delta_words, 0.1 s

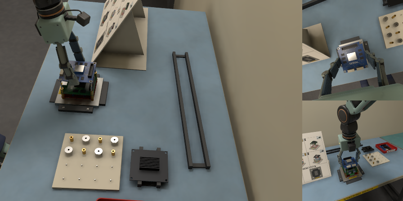R -165 575 644, 23 97 0, -1 0 -100, 89. Base. Camera 675, 7 73 68, 100 -9 0

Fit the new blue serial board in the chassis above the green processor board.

R down 5 close 12 B500500500
